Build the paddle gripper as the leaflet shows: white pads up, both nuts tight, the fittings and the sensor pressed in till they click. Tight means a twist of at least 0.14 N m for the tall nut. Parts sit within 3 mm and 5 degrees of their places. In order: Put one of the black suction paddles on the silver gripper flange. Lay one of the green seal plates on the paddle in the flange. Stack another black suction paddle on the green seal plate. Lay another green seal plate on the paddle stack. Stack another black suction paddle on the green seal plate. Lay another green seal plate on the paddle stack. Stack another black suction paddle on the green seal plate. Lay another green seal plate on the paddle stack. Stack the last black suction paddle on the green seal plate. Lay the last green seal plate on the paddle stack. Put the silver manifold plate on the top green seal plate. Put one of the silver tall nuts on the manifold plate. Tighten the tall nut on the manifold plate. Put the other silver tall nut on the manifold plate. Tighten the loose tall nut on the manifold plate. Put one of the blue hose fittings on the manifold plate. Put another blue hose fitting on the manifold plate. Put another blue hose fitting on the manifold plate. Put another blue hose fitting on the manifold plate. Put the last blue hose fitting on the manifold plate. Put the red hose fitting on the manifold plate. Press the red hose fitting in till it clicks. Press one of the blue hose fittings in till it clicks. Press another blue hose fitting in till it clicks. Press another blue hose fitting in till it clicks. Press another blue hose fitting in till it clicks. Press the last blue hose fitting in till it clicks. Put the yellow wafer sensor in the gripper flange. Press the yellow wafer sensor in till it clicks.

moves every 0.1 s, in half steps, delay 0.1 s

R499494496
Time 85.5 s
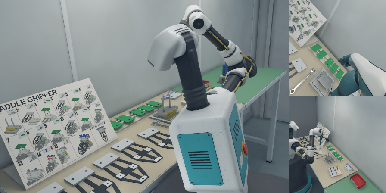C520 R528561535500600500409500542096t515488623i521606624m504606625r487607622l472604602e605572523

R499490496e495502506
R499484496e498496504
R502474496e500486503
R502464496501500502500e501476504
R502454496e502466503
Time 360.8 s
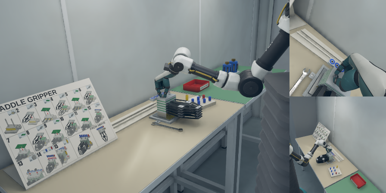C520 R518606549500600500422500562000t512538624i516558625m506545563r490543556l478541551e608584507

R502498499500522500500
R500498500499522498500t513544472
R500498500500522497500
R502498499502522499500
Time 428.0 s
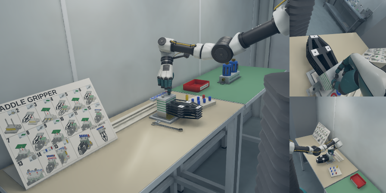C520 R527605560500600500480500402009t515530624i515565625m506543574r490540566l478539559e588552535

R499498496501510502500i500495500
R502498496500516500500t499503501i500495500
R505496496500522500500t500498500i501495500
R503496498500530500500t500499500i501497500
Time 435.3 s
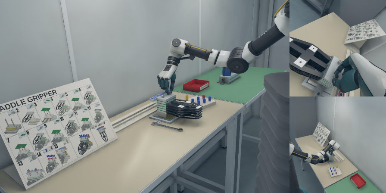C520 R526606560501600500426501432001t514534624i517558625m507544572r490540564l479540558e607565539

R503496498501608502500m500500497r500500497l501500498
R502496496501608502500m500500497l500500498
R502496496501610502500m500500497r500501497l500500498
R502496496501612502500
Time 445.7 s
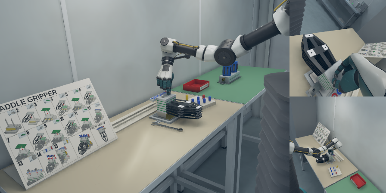C520 R526606560500600500468500405004t515532624i516559625m507544575r490540566l479539560e592555535

R503498498500554500500t501508499i501494498m500500498r500500499l500500499
R504498499500572500500t502514497i502489496m500500497r500500497l501500497
R503498498500590500500t501514496i502487495m500500497
R503498498500602500500t502514496i502486495m500500497r500500497l501501497
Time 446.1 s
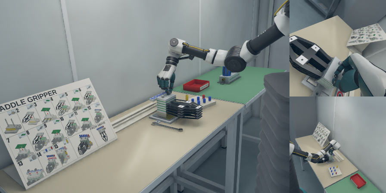C520 R526606560501600500434501425002t514534624i516558625m507544572r490540564l479539558e604564538

R503498498501608502500m500500497r500500497l501501497
R502498496501610502500m500500497
R502498496501612502500m500500497r500500497l500500498
R502500496500616500500
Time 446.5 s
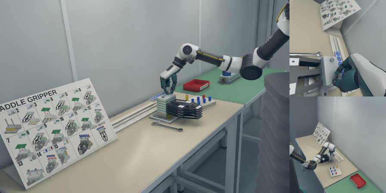C520 R526606560501600500401501486001t513535624i516557625m507544569r490540561l479540555e620574537

R502500496500620500500t504513496m500500497r500501497l500500498
R502498496502620499500
R502500496502620499500m500500497r500501498l500501498
R501500494502624499500
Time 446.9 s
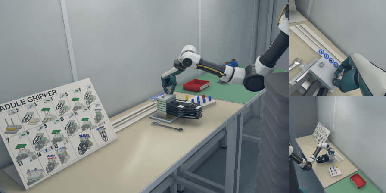C520 R527606560500600499420501560001t514535624i516558625m507544566r490541558l479540553e619583522

R501500494503626498500m500500497r499501498
R501500494502624496500
R499500496500626497500m500501499r499501499l500501499
R499500496500624497500
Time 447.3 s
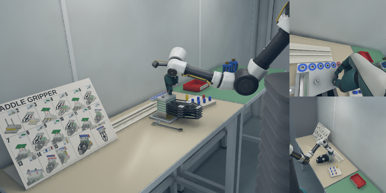C520 R527606560500600499490501600001t514535624i516557625m507545563r490542556l478541551e603582507

R499498496502592499500
R501498494502546499500
hold
R501498494499502498500t505514495i502487495r500501500
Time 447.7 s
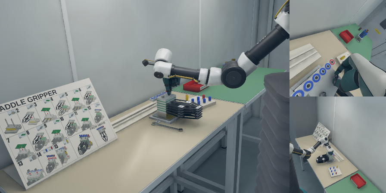C520 R527606560499600500541500591002t513535624i516557625m507545563r490542556l478542551e589572505

R499498496
hold
hold
R500496497500500500500
hold
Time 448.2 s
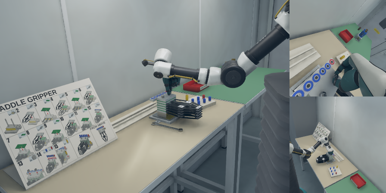C520 R527606560500600500541500591002t514535624i516558625m507545563r490543556l478542551e589572505

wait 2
R500496497500486500500t504510497i502490497
R499498496500472500500t501503499i500497499
R499498496500460500500t500499500i500501500
R499498498500450500500t499497500i499503500
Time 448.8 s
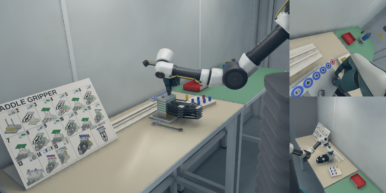C520 R527606560500600500531500595002t515535624i516559626m507545563r490543556l478542551e591574504

R499500498498422501500t499495500i499504500
R502500499498392501500
R503500498500372500500i500503500
R503500498500368500500i500503500
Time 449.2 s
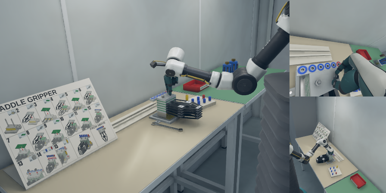C520 R526606560500600500475500597009t514530624i515562625m507545563r490543556l478542551e601581506

R502498496500372500500
R500498497500376500500
R500498497498378501500
R500498497498380501500
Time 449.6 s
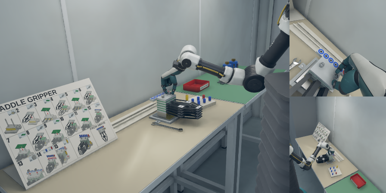C520 R527606560501600501411501546010t514530624i515564625m507545563r490543556l478542551e618583520

R502498496498382501500
R502498496498384501500
R500498497497388500500
R500498497497388500500
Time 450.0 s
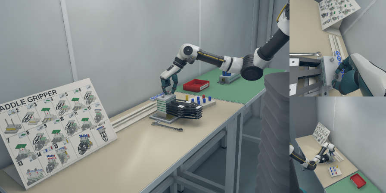C520 R527606560501600501405501469010t514530624i515564625m507545563r490543556l478542551e621574536

R500498497497392500500
R500498497498402501500i499500500
R500498497498418501500
R503498498500430500500
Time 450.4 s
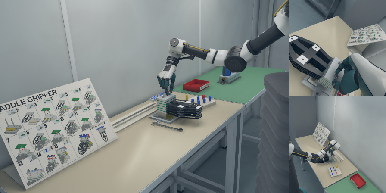C520 R526606560500600500446500416010t514530624i515564625m507545563r490543556l478542551e604564538

R503496498502434499500
R505496496502454499500
hold
Rm500500502r500499502l500499501
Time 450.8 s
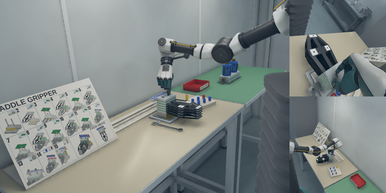C520 R526606560500600500480500402010t514530624i515564625m507545563r490543556l478542551e589552535

R503496498500500500500
Rl500500501
Ri500499500m500499501
hold
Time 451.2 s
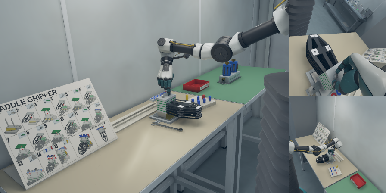C520 R526606560500600500480500402010t514530624i515565625m507545565r490542558l478541552e588551535

Rt501504500i500495500m499498509r500498508l501498508
R504498495500498500500m499499509
R505498496500500500500t501504500i501495500
R503498498502508499500t501503500i501494500
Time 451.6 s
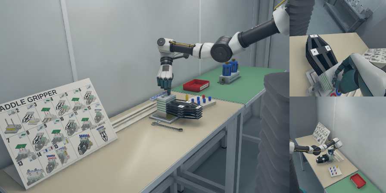C520 R526606560500600499481499402005t514532624i515561626m506543573r490540565l478539559e588551534

R503498498503518500500t501499500
R503498498501528502500i500496500
R504500499500540500500t501505499i501495498l500500499
R504500499500554500500t501511497i501490496m500500497r500500497l501500497
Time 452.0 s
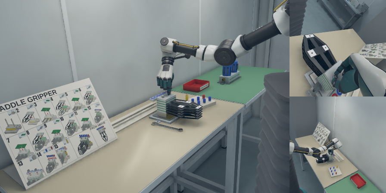C520 R526606560500600500468500405004t515532624i516558626m506543574r490540566l478539560e592555535

R502500499500570500500t501515496i502486494
R503498500501590502500t502514496m500500497r500500497l501501497
R504498499500604500500m500500497r500500497l501500497
R503498498501610502500m500500497l501500498
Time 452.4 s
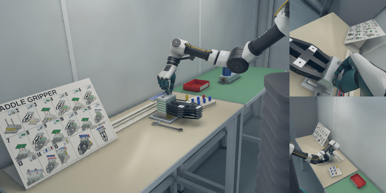C520 R526606560501600500426501432001t515534624i516557625m506544571r490540563l479540556e607565539

R503498498500610500500t502512496m500500497r500500497l500500498
R502500496501610502500
R502500496501614502500m500500497r500501497l500500498
R502498496501618502500
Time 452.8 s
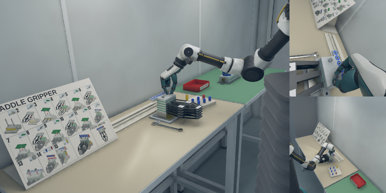C520 R526606560500600500400500499001t514534624i516557625m506544568r490540560l479540554e622575535

R502498496502618499500t503513496m500500497r500501498l500501498
R502498496502622499500
R502500496502626499500i502487495m500500497r500501499
R502500496502628499500
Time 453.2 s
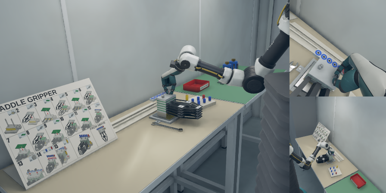C520 R526606560500600499430500571001t514534624i516557625m506544565r490541557l478541552e616584518

R502500496500628497500m500501498r500501499l500501499
R501500494500628497500
R501500494500628497500
R501498494502602499500t504513496r499501499
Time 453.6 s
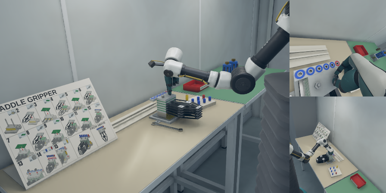C520 R527606560500600499507501600002t514534624i516557625m506545562r490542556l478542551e599580506

R501498494502558499500
hold
hold
hold
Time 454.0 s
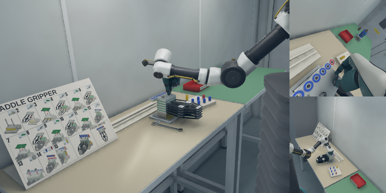C520 R527606560500600500541500591002t514534624i516557625m506545562r490543556l478542551e589572505

R499498496500486500500t502506498i501494498
R499498496500472500500t499500500i500499500
R499498496500460500500t500498500i500502500
R500498497498452501500t499496500i499503500
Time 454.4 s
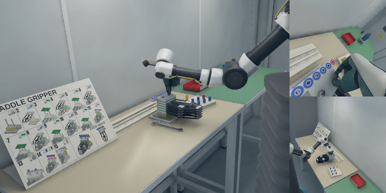C520 R527606560500600501530499595003t514534624i516559626m506545562r489543556l478542551e591574504

R500500497497422500500t500495500i500503500
R502500499497392500500t500497500i500502500
R503500498500372500500t500499500i500502500
R503500498500368503500
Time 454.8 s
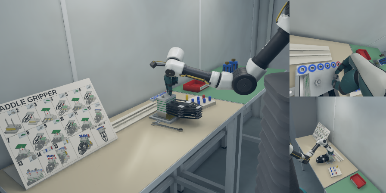C520 R526606560501600500475501597009t514530624i515561625m506545562r489543556l478542551e601581506

R500498497500370503500i500502500
R500498497498376501500
R499498496500378500500
R499498496498380501500
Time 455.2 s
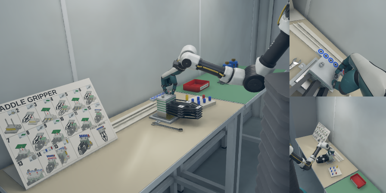C520 R527606560501600501411501546009t514530624i515563625m506545562r489543556l478542551e618583521

R501498494498380501500
R502498496496384501500i499501500
R500498497497386500500
R500498497497390500500
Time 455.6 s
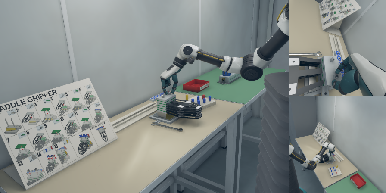C520 R527606560501600501405501470009t514530624i515563625m506545562r489543556l478542551e621574536

R500498497498392501500
R500498497498402501500
R500498497498418501500
R502496496500428500500
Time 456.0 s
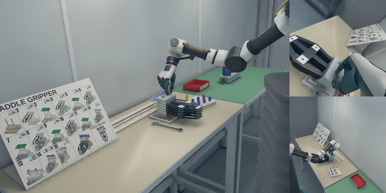C520 R526606560500600500446500416009t514530624i515563625m506545562r489543556l478542551e604564538

R503496498500436500500
R505496496500456500500
R505496496500478500500
Ri500499500
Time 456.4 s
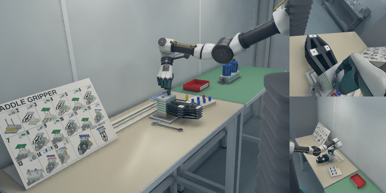C520 R526606560500600499479499402010t514530624i515564625m506545562r489543556l478542551e589552535

hold
hold
Rt501504500i500496500m500498512r501498510l501497509
R499498496
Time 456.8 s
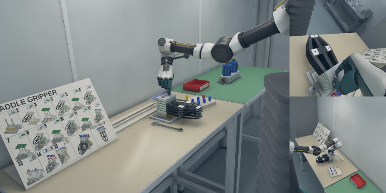C520 R527606560500600500481500402009t514530624i515563625m506545563r490542556l478541551e588551535

R500498497502506499500i500496500m500500510
R502498496502516499500t501503500i501495500
R503498498500526500500t500499500
R503498498500534500500t500499500i500498500
